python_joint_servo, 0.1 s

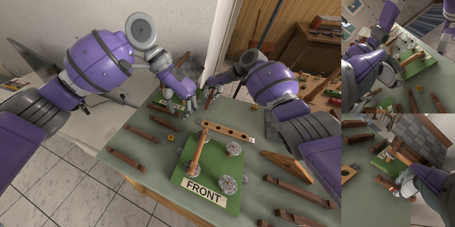R joints 89 25 -31 53 71 -80 -56, 656 -194 36, 0 0 -100, 44 90 0, 11, tips 15 35 124, 24 60 125, 6 61 125, -10 40 59. L joints 101 22 -58 94 101 -89 -47, 450 -25 155, -1 -1 -100, 43 90 -2, 25, tips 15 -27 125, 24 -67 126, 6 -66 125, -10 -40 66. Torso joints 364. Base. Head 0 48. Camera 184 0 441, 67 0 -74, 0 -100 0
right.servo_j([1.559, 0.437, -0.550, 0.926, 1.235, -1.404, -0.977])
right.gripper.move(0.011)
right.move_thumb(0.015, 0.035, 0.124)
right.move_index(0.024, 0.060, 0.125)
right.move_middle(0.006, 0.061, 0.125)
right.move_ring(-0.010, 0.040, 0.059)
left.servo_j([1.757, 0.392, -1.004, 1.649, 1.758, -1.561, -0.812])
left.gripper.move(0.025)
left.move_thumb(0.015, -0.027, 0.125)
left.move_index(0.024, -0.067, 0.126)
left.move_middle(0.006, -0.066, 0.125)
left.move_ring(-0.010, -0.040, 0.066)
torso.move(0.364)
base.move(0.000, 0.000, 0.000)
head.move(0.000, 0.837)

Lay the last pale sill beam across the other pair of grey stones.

right.servo_j([1.598, 0.448, -0.543, 0.964, 1.238, -1.459, -0.929])
right.gripper.move(0.000)
right.move_thumb(0.017, 0.055, 0.116)
right.move_index(0.022, 0.049, 0.122)
right.move_middle(0.006, 0.052, 0.121)
right.move_ring(-0.010, 0.041, 0.057)
left.move_thumb(0.015, -0.026, 0.124)
